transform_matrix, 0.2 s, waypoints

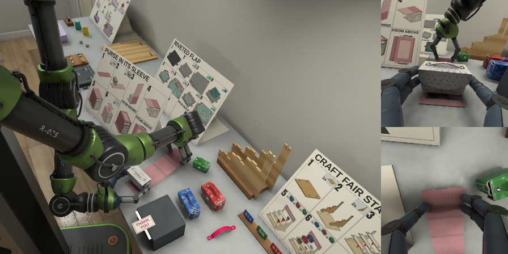R 456 160 885, 7 3 -100, 59 -80 2, 59, tips 0 -38 145, 12 38 146, -12 38 146. L 296 41 899, 80 60 -7, 60 -80 0, 87, tips 0 52 145, 12 -53 147, -12 -52 147. Base. Camera 326 -553 1725, 17 71 -69, 98 -15 9
right matrix: 0.801 0.594 0.073 0.456 0.593 -0.804 0.034 0.160 0.079 0.016 -0.997 0.885; gripper: 0.059; thumb: 0.000 -0.038 0.145; index: 0.012 0.038 0.146; middle: -0.012 0.038 0.146
left matrix: 0.053 0.603 0.796 0.296 0.043 -0.798 0.601 0.041 0.998 0.002 -0.069 0.899; gripper: 0.087; thumb: 0.000 0.052 0.145; index: 0.012 -0.053 0.147; middle: -0.012 -0.052 0.147
base: 0.000 0.000 0.000

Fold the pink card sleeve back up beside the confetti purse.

right matrix: 0.753 0.590 0.291 0.447 0.558 -0.807 0.194 0.155 0.349 0.016 -0.937 0.915; gripper: 0.044; thumb: 0.000 -0.025 0.143; index: 0.012 0.026 0.145; middle: -0.012 0.026 0.144
left matrix: 0.055 0.603 0.796 0.296 0.043 -0.798 0.601 0.041 0.998 0.001 -0.070 0.898; gripper: 0.073; thumb: 0.000 0.030 0.144; index: 0.012 -0.034 0.147; middle: -0.012 -0.034 0.147
